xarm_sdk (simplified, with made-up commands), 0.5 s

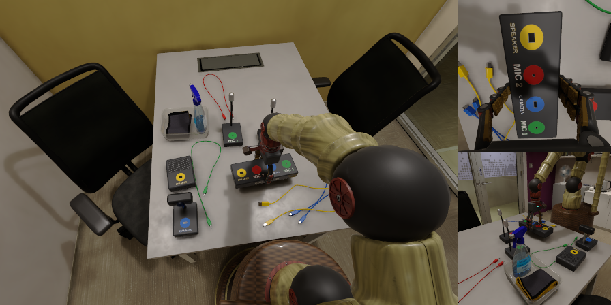R 457 77 68, 0 -1 -100, 97 26 -1, 96. Base. Head 3 58. Camera 46 196 855, 52 3 -85, 5 -100 0
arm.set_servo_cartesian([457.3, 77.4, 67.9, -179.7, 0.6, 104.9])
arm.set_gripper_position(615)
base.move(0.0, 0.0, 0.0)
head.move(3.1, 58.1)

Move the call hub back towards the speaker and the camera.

arm.set_servo_cartesian([449.8, 111.5, 41.2, -179.9, 0.2, 105.1])
arm.set_gripper_position(557)
base.move(0.2, 0.0, 0.0)
head.move(2.9, 58.1)
